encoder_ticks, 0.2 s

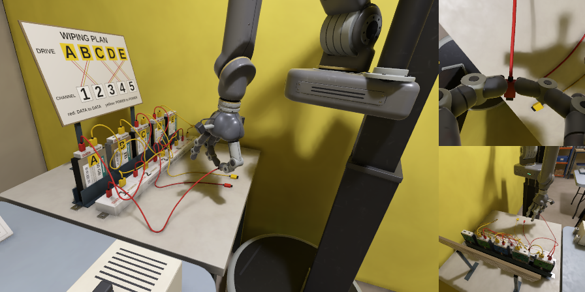R joints -60 40 -5 138 -16 -1 87, 269 275 143, 7 1 -100, 97 -25 7, 7, tips 0 -17 159, 30 95 176, 0 13 160, -30 96 176. Torso joints 863. Base. Camera -54 755 454, 52 -76 -39, -80 -59 8
1364,2503,1991,3620,1868,2038,3040,7,0,-17,159,30,95,176,0,13,160,-30,96,176,863,0,0,2048

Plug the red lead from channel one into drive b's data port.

1470,2429,2056,3618,1742,2110,2885,0,0,-4,151,30,95,176,0,-6,148,-30,95,176,863,0,0,2048
